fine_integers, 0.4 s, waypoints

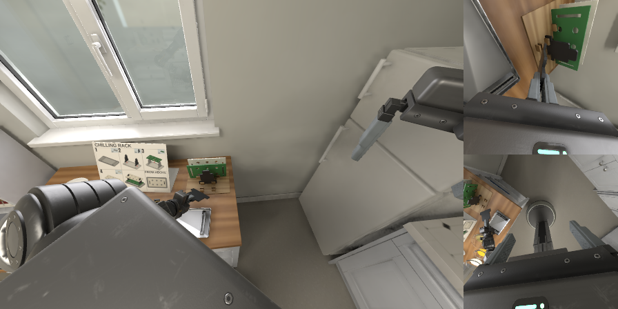R 377 -83 664, 0 0 -100, 0 -100 0, 110. L 312 424 145, 72 14 -68, 69 2 73, 6. Base. Head 34 46. Camera 117 46 838, 58 39 -72, 57 -83 0
37683,-8324,66392,-31414,-4,0,11000,31215,42404,14458,17083,18442,8805,557,0,0,0,6006,7978

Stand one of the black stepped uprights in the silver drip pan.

37704,-8354,66394,-31413,-2,0,11000,30642,43369,16418,21771,15871,5746,0,-1,-1,1,5992,7965
